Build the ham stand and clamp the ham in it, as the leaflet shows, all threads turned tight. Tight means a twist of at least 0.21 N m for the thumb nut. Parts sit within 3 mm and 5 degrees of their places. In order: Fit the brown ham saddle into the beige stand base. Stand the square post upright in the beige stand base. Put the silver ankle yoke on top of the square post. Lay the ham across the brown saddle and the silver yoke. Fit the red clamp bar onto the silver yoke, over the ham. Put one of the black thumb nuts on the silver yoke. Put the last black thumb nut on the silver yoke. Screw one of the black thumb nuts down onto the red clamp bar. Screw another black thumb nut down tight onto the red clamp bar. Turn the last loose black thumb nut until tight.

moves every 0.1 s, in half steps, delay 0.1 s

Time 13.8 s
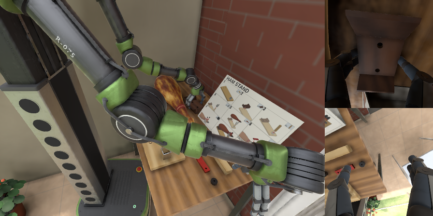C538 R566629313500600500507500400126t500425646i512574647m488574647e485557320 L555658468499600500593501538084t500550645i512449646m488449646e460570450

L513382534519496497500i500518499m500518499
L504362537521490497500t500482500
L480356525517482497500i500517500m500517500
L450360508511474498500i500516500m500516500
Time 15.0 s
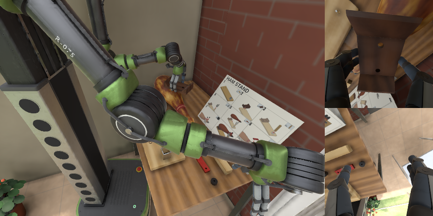C538 R565629313500600500507500400126t500425646i512574647m488574647e485557320 L520619461503600502555497583084t500551645i512450646m488450646e425573446

L344550438496416497500t500482500i500515500m500515500
L347560443498416500500
L351572447498416502500t500480499i500516499m500516499
L358582451497418506500i500517499
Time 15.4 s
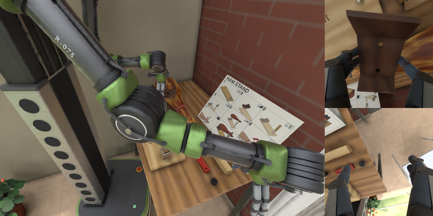C538 R565629313500600500507500400126t500425646i512574647m488574647e486557320 L496626451504600501513498599084t500552645i512450646m488450646e409570450

L373590459497426506500
L394590469497438506500
L424578480497456506500
L451560488497474504500t500481500i500515500
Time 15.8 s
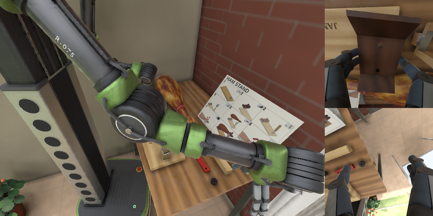C538 R565629313500600500507500400126t500425646i512574647m488574647e486557320 L477639445502600501474500597084t500552645i512450646m488450646e402567458

L475536494
L488518496498494502500
hold
Lt500479499i500516499
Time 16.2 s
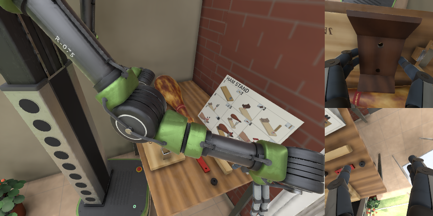C538 R565629313500600500507500400126t500425646i512574647m488574647e486557320 L473645444500600500466500594084t500552645i512450646m488450646e401567459

L498502500
hold
hold
L500504500
L500508500
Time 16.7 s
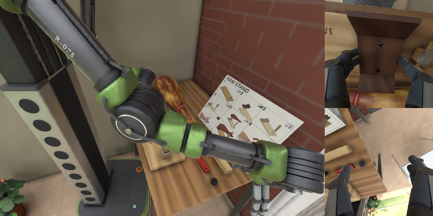C538 R565629313500600500507500400126t500425646i512574647m488574647e486557320 L473645444500600500466500594084t500552645i512450646m488450646e401567459

L500514498
L500520498
L500522498
L500524498t500480500
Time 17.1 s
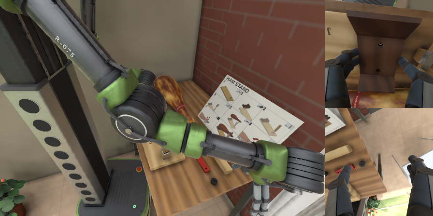C538 R565629313500600500507500400126t500425646i512574647m488574647e486557320 L473648443500600500466500594084t500552645i512450646m488450646e402567459

L500524500500502500500
L498524500t500485500i500512500m500512500
L498520500t500495500i500504500m500504500
L498516500t500501500i500499500m500499500
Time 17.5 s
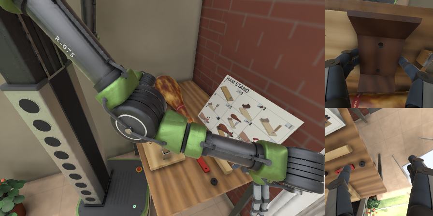C538 R565629313500600500507500400126t500425646i512574647m488574647e486557320 L473651443500600500467500594085t500552645i512450646m488450646e403568458

Li500499500m500499500
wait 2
Lt500503500i500495500m500495500
Lt500511500i500487500m500487500
Lt500512500i500486500m500485500
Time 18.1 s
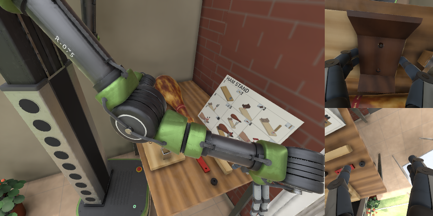C538 R565629313500600500507500400126t500425646i512574647m488574647e486557320 L473652443500600499467501594089t500555645i512448646m488448646e404568458

L500500500t500506500i500488499m500487499
L500494500i500498500
L500482500t500498500i500502500m500501500
L498460500i500504500m500504500
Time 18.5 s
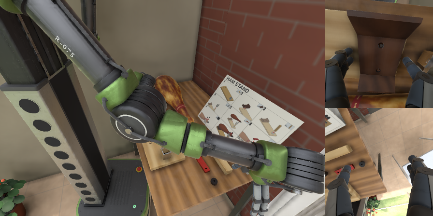C538 R565629313500600500507500400126t500425646i512574647m488574647e486557320 L473652443500600500467500594114t500564645i512434646m488433646e404568458

L500440500502504500500m500505501
L504420501504518501500i500501500
L512412500506534503500t500504500i500496500m500498500
L524414500509558506500t500505500i500495500m500496500
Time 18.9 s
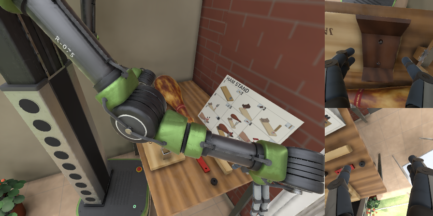C538 R565629313500600500507500400126t500425646i512574647m488574647e486557320 L473644443500600500469500595108t500563645i512438646m488437646e402567459

L535422500517576509500
L545434499524588514500
L549444498531594519500
L553452498541592525500
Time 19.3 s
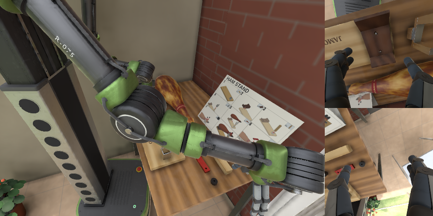C538 R565629313500600500507500400126t500425646i512574647m488574647e486557320 L478631443497600508505492600117t500568645i512433646m488433646e404567462

L553458496548590530500
L557460497555584533500
L561462496559576538500
L569466497562566541500
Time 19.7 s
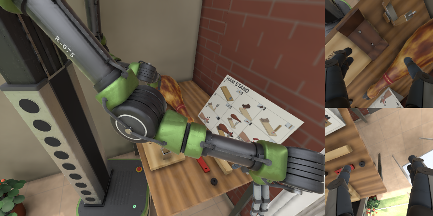C538 R565629313500600500507500400126t500425646i512574647m488574647e486557320 L487623443493594534554475580118t500568645i512433646m488433646e412570462

L574470496562554542500
L567480497553540537500
L553488496540528529500
L533494499524516516500
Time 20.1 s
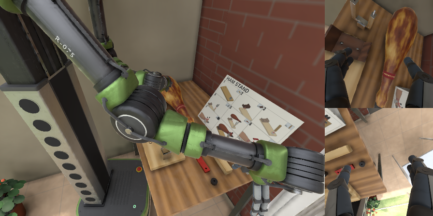C538 R565629313500600500507500400126t500425646i512574647m488574647e485557320 L498618443491575566581468548118t500568645i512433646m488433646e424573454

hold
hold
hold
hold
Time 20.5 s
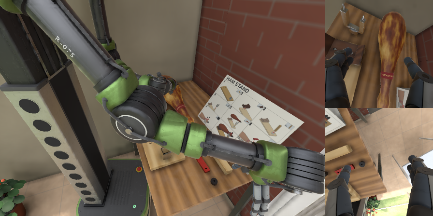C538 R565629313500600500507500400126t500425646i512574647m488574647e485557320 L502617443490567574587469539118t500568645i512433646m488433646e428573451

L500502502500500500500 B500500501
B498499508
B495496521
B491493536
B487490550
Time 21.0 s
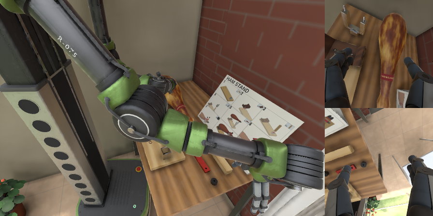C538 R567629317500600500509500400126t500425646i512574647m488574647e486557321 L500617445488567573586469541118t500568645i512433646m488433646e425573451

B485489561
B483487569
L498502500 B482486573
B482486575
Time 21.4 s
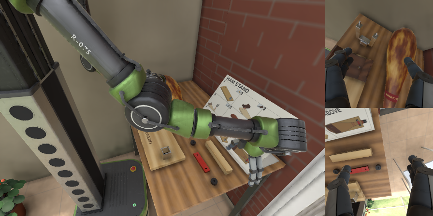C538 R571629339500600500526500403126t500425646i512574647m488574647e491557330 L484617454476567570577469555118t500568645i512433646m488433646e409573447

B483486573
B484487567
B486489557
B489492546
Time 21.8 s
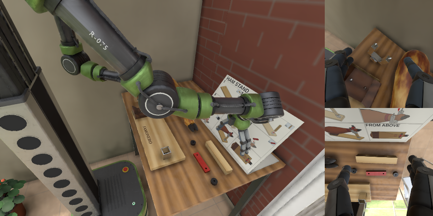C538 R571629367500600500546500411126t500425646i512574647m488574647e495557341 L462617461462567564564469570118t500568645i512433646m488433646e390573438

B492494532
B496497517
hold
hold
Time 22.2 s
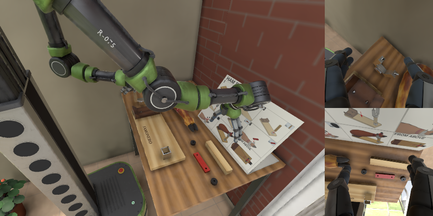C538 R569629380500600500555500416126t500425646i512574647m488574647e496557347 L451617463456567560557469576118t500568645i512433646m488433646e382573433

hold
hold
hold
R494502497498490498500t500505500i500495500m500495500 L502502502501508504500
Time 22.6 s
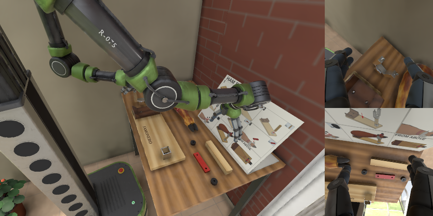C538 R569629380500600500555500416126t500425646i512574647m488574647e496557347 L451617463456567560557469576118t500568645i512433646m488433646e382573433

R490506496497476495500t500512500i500488500m500488500 L509504508502516511500
R485510495494452489500t500511500i500489500m500489500 L520508513505532521500
R479514494493432483500t500511499i500490499m500490499 L529512521507544532500
R477516494492416474500t500511499i500490499m500490499 L536518526510556540500
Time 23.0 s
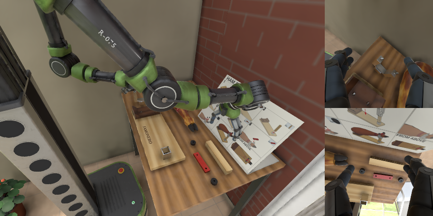C538 R569629380502600499563498422111t500435646i512563647m488563647e496557347 L452617464457564564563471572118t500568645i512433646m488433646e382573433

R475516494493406468500t500511500i500489500m500489500 L540524529511564544500
R478514496493400466500t500512500i500488500m500488500 L538530526511566544500
R478514496493396468500t500513500i500487500m500487500 L535534524509564542500
R482514497493394470500t500512500i500488500m500488500 L525530518509552534500
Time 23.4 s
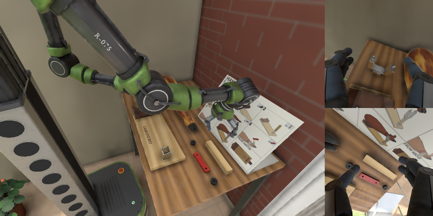C538 R566632379518598500590483461085t500449646i512550647m488550647e489561348 L459620468466551579588486546118t500568645i512433646m488433646e380573434

R485514495492392476500t500507500i500494500m500494500 L516526513506538523500
R487512496491392480500t500509500i500493500m500493500 L509516508504522513500
R488512498488392486500t500503500i500497500m500497500 L504508503501512506500
R488512498487392490500t500502500
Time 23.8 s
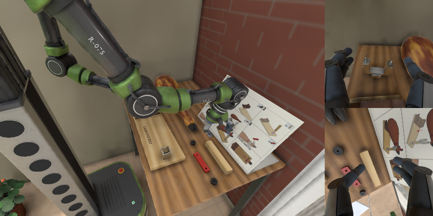C538 R564634379530595510593468517062t500461646i512540647m488540647e482565348 L463624471479543588597499523118t500568645i512433646m488433646e377573434

R490512498487390494500t500514497i500489498m500489498
R492512499484390497500t500501500i500497500m500497500
R492512499484390501500t500506499i500494500m500494500 L498502500
R494512499481392505500t500494501i500503501m500503501
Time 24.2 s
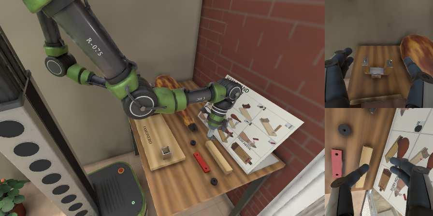C538 R562635379525594521566467568045t500470644i512532646m488532646e480566349 L463624471481542588598500521118t500568645i512433646m488433646e376573434

R494510501481392507500
R494510501478392509500
R496510501476392510500
R496512501473394514500
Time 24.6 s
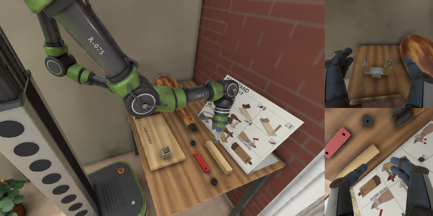C538 R561637379509597522516477596053t500465645i512534647m488534647e481565351 L463624471481543588598500521118t500568645i512433646m488433646e376573434

R495512503473394516500
R495512503471396516500
R495512503471396516500
R493512505469396515500
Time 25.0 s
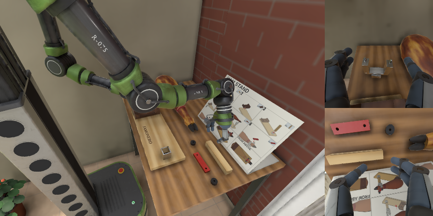C538 R560639379492599508461490592053t500464645i512535647m488535647e482563354 L463624471481543588598500521118t500568645i512433646m488433646e376573434

R493514505467396517500
R493514505463396514500
R493516505462398512500
R491516505460398510500
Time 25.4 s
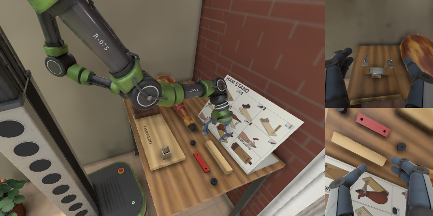C538 R560641379485597483418497557053t500464645i512535647m488535647e482563357 L463624471481543588598500521118t500568645i512433646m488433646e376573434

R491518505459400505500
R489518504459404501500
R491518505462410498500
R491518503468426497500
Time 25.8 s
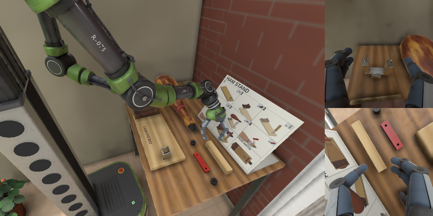C538 R559643380497590457400500506053t500464645i512535647m488535647e476565358 L463624471481543588598500521118t500568645i512433646m488433646e376573434

R494514501476446496500
R496508501487468496500
hold
hold
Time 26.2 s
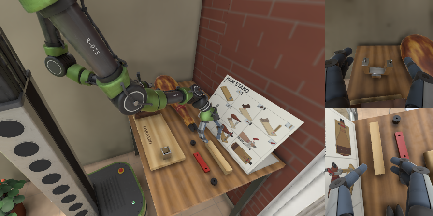C538 R558645380515582446404499472053t500464645i512535647m488535647e470568356 L463624471481543588598500521118t500568645i512433646m488433646e376573434

hold
R498502498
hold
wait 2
R498502500
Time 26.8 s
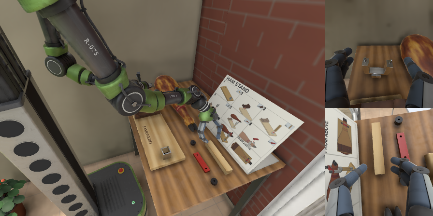C538 R558645380517582445405500470053t500464645i512535647m488535647e469568355 L463624471481543588598500521118t500568645i512433646m488433646e376573434

hold
R498502498
R498502498
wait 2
R498512498
R501522496
R501538492
R504548488t500504500i500496500m500496500
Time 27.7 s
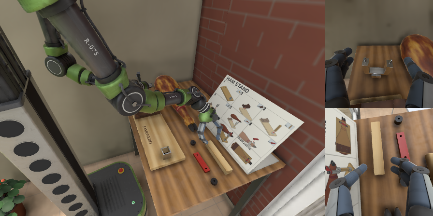C538 R558647379517582445405500470053t500464645i512535647m488535647e469568355 L463624471481543588598500521118t500568645i512433646m488433646e376573434

R502554488t500512500i500488500m500488500
R504548490t500512500i500488500m500488500
R501540492t500512500i500488500m500488500
R501528494t500504499i500497499m500497499
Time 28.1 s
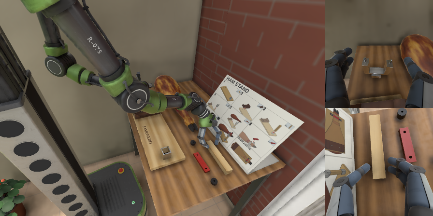C538 R559654378517582445405500470035t500473645i512526647m488526647e473567357 L463624471481543588598500521118t500568645i512433646m488433646e376573434

Rt500513496i500489497m500489497
Rt500523490i500482493m500481493
Rt500529486i500476491m500476491
hold
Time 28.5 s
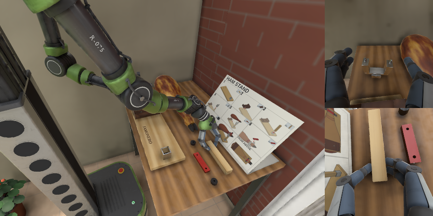C538 R559657377517582445405500470025t500479644i512521646m488521646e475565358 L463624471481543588598500521118t500568645i512433646m488433646e376573434

Rm500476491
Ri500476491
hold
R500502498
R500494498
R498480498502502498500
R498452500509508493500
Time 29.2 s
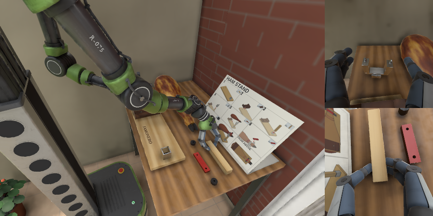C538 R559657377517582445405500470024t500480644i512521646m488521646e474566358 L463624471481543588598500521118t500568645i512433646m488433646e376573434

R494422499520514489500
R488396500535526483500
R480380497546536477500
R466376495557544473500
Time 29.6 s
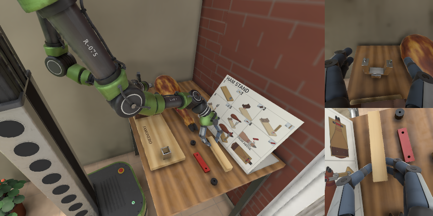C538 R559647377518586452403507476024t500480644i512521646m488521646e467569352 L463624471481543588598500521118t500568645i512433646m488433646e376573434

R455378491561548471500
R442384484564550470500
R432390481564550470500
R421398475564552468500
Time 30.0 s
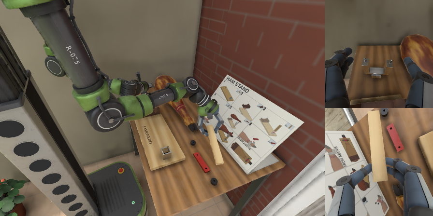C538 R553628377523594476403525506024t500480644i512521646m488521646e453573342 L463624471481543588598500521118t500568645i512433646m488433646e376573434

R411406473566552468500
R404416470566552468500
R396426467566550470500
R390438464564550470500
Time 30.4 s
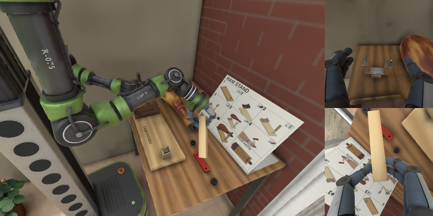C538 R540613374537593502415532542024t500480644i512521646m488521646e435573329 L463624471481543588598500521118t500568645i512433646m488433646e376573434

R386450463564550470500
R386464463564550470500
R390474464561548471500
R394488465557544473500
